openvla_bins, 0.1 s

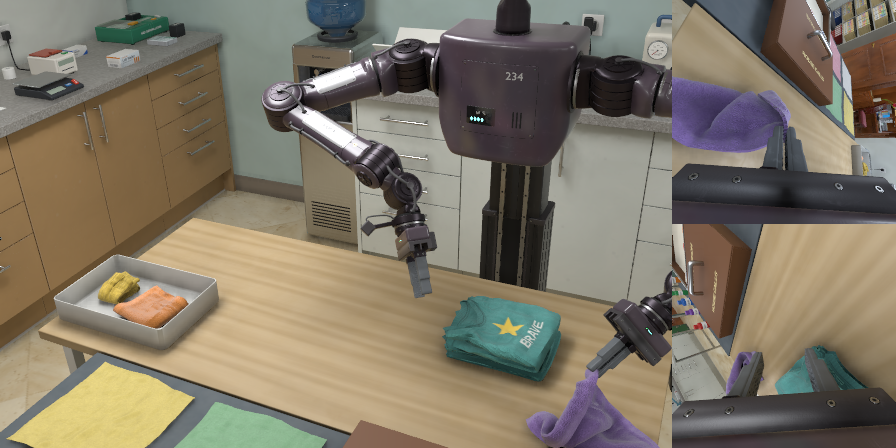R 174 133 1475, 17 97 -19, -12 22 97, 50. L 459 254 1286, -75 66 -1, -66 -74 -13, 3. Base. Camera 985, -5 -88 -47

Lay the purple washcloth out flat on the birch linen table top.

128 128 128 128 128 128 115 126 119 121 121 134 124 8 128 128 128
